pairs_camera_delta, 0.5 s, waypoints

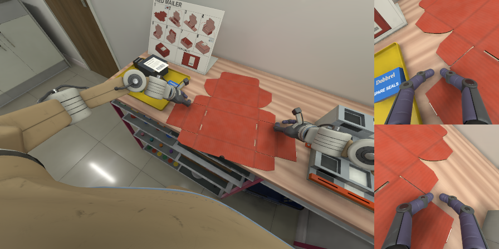R 415 -5 623, 8 -23 97, 94 -31 -15, 11, tips 0 -14 146, 0 13 147. L -1 -129 703, 46 -1 89, 54 80 -27, 11, tips 0 15 146, 0 -12 147. Base. Head 17 57. Camera 1422, 0 -54 -84

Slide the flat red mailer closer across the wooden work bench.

R: position x=-21 y=+59 z=-35 rotation rx=-1.8 ry=-1.8 rz=-2.7 grip=+4 thumb thumb_x=+0 thumb_y=-4 thumb_z=+1 index index_x=+0 index_y=+0 index_z=+0 | L: position x=-11 y=+24 z=-10 rotation rx=-4.0 ry=+3.9 rz=+3.8 grip=+3 thumb thumb_x=+0 thumb_y=+3 thumb_z=+1 index index_x=+0 index_y=-1 index_z=+0 | base forward=+0 left=+0 turn_left=+0.0
